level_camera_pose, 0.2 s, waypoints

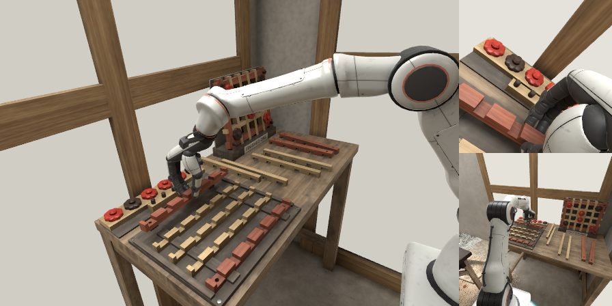R -148 450 674, 5 100 -8, -81 9 58, 20, tips 21 46 176, 33 87 178, 9 87 177, -14 60 79, -31 60 72. Base. Camera 524, -2 44 90, 100 6 0
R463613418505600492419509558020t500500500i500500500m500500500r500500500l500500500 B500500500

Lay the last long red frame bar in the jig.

R461617417504600493421508561005t503531489i498484494m499485493l501499500
